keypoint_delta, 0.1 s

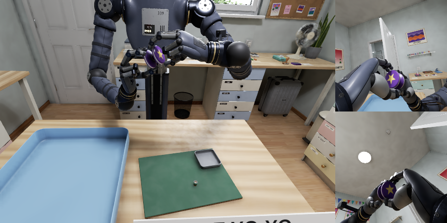R -52 154 551, 83 -50 -25, -55 -79 -27, 48, tips 14 17 124, 22 82 128, 7 79 125, -10 43 56, -22 42 51. L -16 130 542, -83 50 26, 56 75 36, 66, tips 16 -6 125, 24 -87 126, 7 -87 125, -10 -40 66, -21 -39 60. Base. Camera 504, 2 52 85, 100 -4 0

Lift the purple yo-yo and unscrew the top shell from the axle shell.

R500500502491477515510524485t501532491i499497500m499473490r500500500l500500500 L499500501499513472500488526t500500500m500500500r500500500l500500500 B500500500
